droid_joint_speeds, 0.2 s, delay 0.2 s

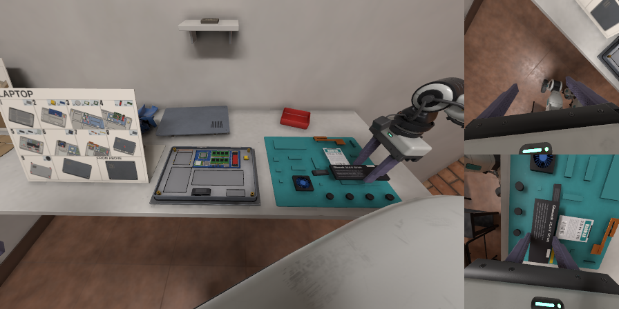R joints 87 111 -91 111 -90 86 -64, 259 -556 855, 0 0 -100, 90 -43 0, 58. L joints 110 79 -84 126 -72 108 -106, 319 339 998, 0 0 -100, 42 -91 0, 128. Torso joints 304. Base. Head -24 47. Camera 143 -33 1273, 62 -28 -73, -41 -91 0

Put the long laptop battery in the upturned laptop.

[0.01, -0.62, 0.01, 0.41, -0.01, 0.01, 1.03, 0.63, 0.00, 0.01, 0.00, 0.01, -0.01, -0.01, 0.00, 0.00, 0.004, 0.000, 0.000, 0.00, 0.00, 0.00]
